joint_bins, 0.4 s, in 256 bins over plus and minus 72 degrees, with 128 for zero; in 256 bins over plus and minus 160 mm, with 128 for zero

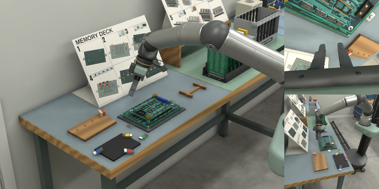R joints -21 59 -49 77 73 65 117, 723 9 81, 27 33 -90, -34 91 23, 24. Torso joints 506. Base. Camera -7 1537 1004, 36 -80 -48, -92 -40 -2

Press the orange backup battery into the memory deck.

139 132 151 121 164 120 63 57 128 128 128 128
